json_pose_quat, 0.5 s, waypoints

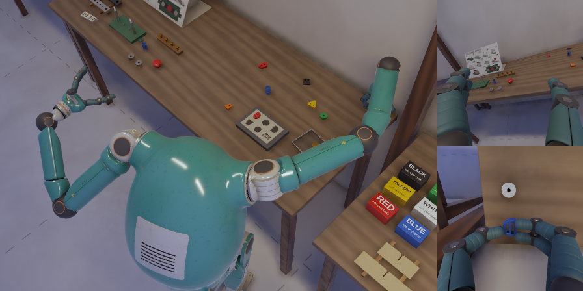R 618 -474 46, -1 0 -100, 32 95 -1, 17, tips 0 -19 130, 12 15 131, -12 15 131. L 263 499 221, 96 -27 -7, -27 -89 -36, 126, tips 0 75 145, 12 -74 147, -12 -74 147. Base. Camera -547 -493 1445, 48 30 -82, 41 -91 -10
{"right": {"position": [0.618, -0.474, 0.046], "rotation": [0.005, -0.160, -0.987, 0.002], "gripper": 0.017, "thumb": [0.000, -0.019, 0.130], "index": [0.012, 0.015, 0.131], "middle": [-0.012, 0.015, 0.131]}, "left": {"position": [0.263, 0.499, 0.221], "rotation": [0.032, -0.695, 0.228, -0.681], "gripper": 0.126, "thumb": [0.000, 0.075, 0.145], "index": [0.012, -0.074, 0.147], "middle": [-0.012, -0.074, 0.147]}, "base": [0.000, 0.000, 0.000]}

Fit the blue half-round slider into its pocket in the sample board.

{"right": {"position": [0.527, -0.320, 0.083], "rotation": [0.005, -0.183, -0.983, 0.002], "gripper": 0.002, "thumb": [0.000, -0.015, 0.128], "index": [0.012, 0.012, 0.129], "middle": [-0.012, 0.011, 0.130]}, "left": {"position": [0.262, 0.499, 0.221]}}
